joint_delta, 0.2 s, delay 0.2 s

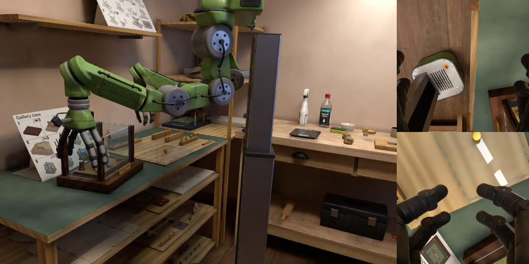R joints 2 -28 83 56 102 153 -22, 439 -261 1021, -8 -21 -97, -67 74 -11, 32, tips 18 -24 147, 18 24 146, -18 24 146, -18 -24 146. L joints 35 -9 77 45 118 150 -120, 440 450 1046, 0 0 -100, 92 -39 0, 126, tips 18 74 147, 18 -74 147, -18 -74 147, -18 74 147. Torso joints 820. Base. Camera 0 1332 1356, 10 -97 -23, -99 -11 4

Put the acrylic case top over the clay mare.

R614484335608639408612500t500500500i500500500m500500500r500500500 L500499503497502497502500 B500500500
